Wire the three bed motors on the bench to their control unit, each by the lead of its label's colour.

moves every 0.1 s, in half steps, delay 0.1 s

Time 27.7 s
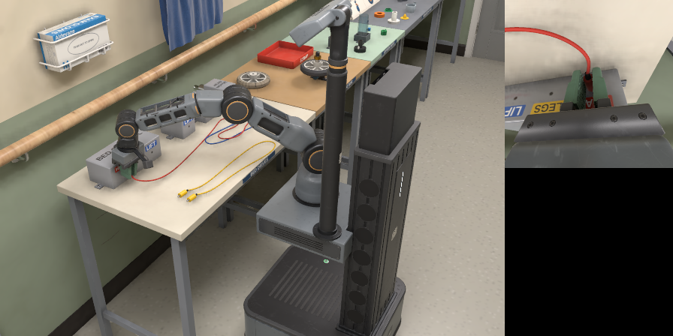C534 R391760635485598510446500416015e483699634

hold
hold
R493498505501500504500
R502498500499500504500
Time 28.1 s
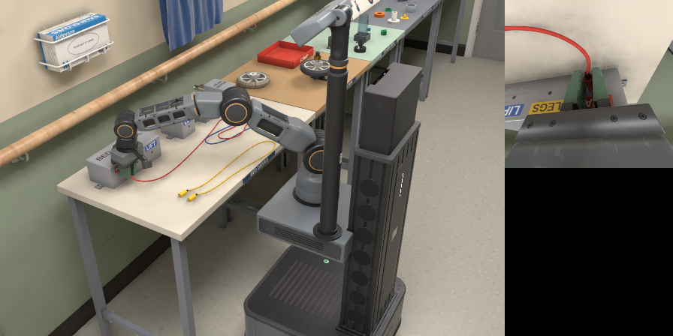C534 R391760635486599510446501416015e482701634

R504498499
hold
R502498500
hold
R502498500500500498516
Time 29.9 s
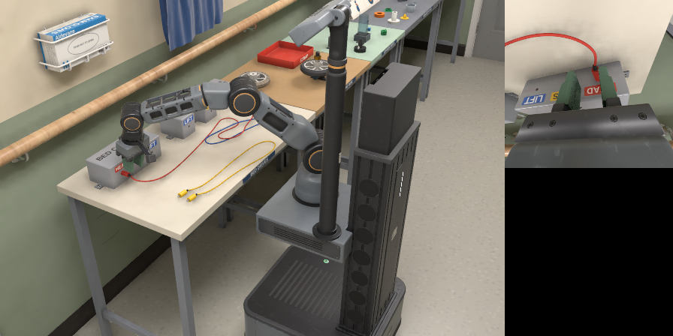C534 R399750634485598514436502423031e490691633

R573492584513540504500
R573494584513538504500
R571494583516538503500
R573494584516540503500
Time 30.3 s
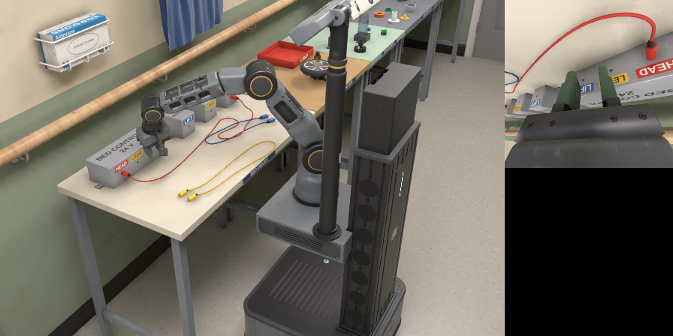C534 R414747650487595528416505446031e503680637

R573496584514540502500
R572496586512540500500
R573496584512540500500
R573498584512540500500
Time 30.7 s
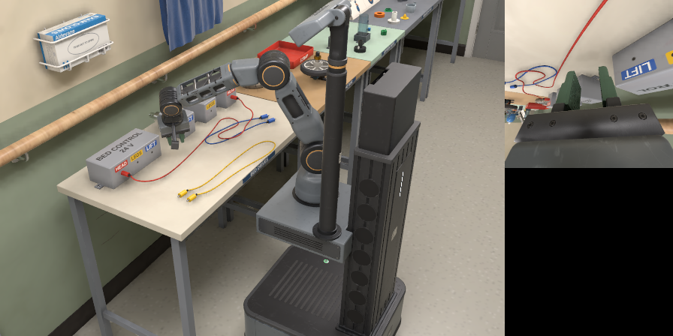C534 R431746669496591540404508474031e512674641

R573500584512540500500
R573502582511540498500
R575502580509540497500
R575504582508540499500
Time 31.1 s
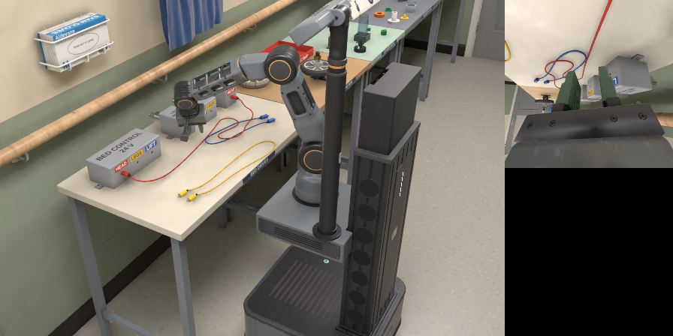C534 R447746687509588547400508505031e518672645

R573506582506540499500
R573508580504540499500
R573510580504540501500
R574512578504540501500
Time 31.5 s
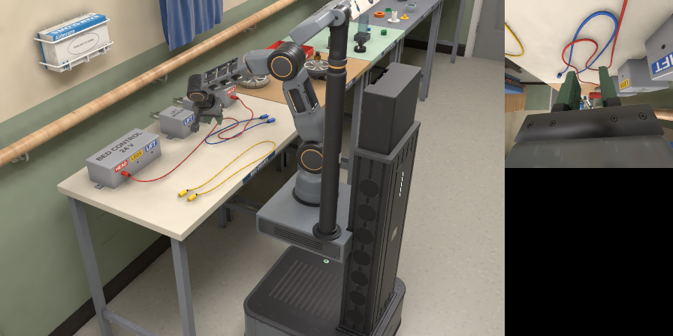C534 R463748704524586546407508535031e522671649

R572514577504540501500
R571514579504540503500
R571512579503540505500
R572514577501538504500
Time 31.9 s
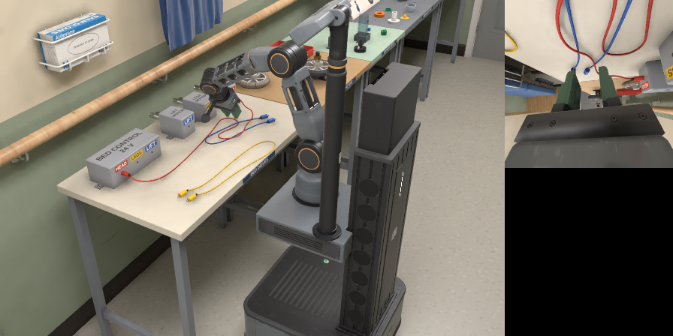C534 R480750721536585539421505562031e523672656

R569514573501536506500
R561512568501534506500
R546508553501528506500
R531508534499518506500
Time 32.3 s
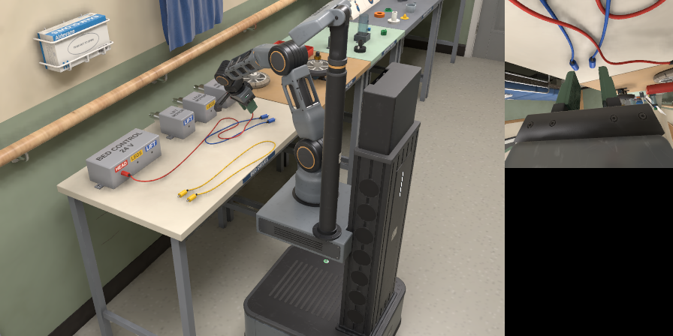C534 R495753737541587528442501581031e523675665

R515504517499508504500
hold
hold
hold
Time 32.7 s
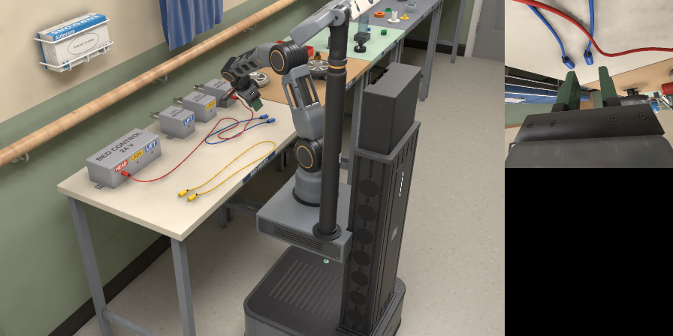C534 R499754742541588524449500586031e524676668

R502504500497500504500
R508510503494500509500
R515520509491500515500
R520526512488500520500
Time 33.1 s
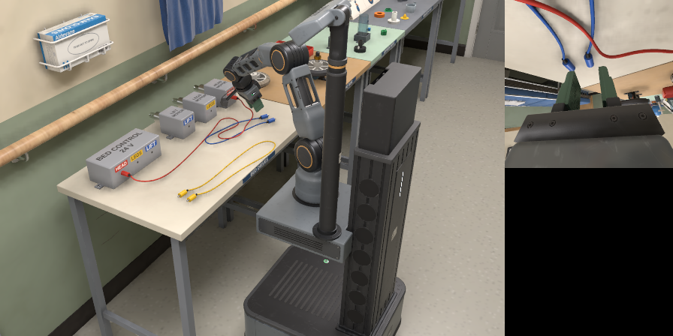C534 R500756743537590522449500586031e525676668

R522532512486500524500
R518532511486500524500
R511532506489502518500
R504530501492502513500
